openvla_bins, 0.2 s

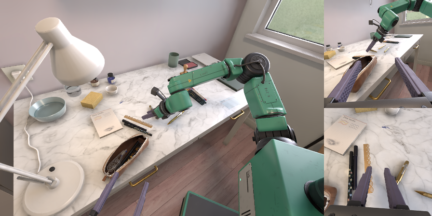R -72 33 686, -61 24 75, 57 -53 63, 29. L -89 207 403, 27 -59 76, 96 24 -15, 80. Camera 539, 8 -73 -68

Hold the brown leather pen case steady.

122 136 121 132 108 113 92 128 128 128 128 128 128 255
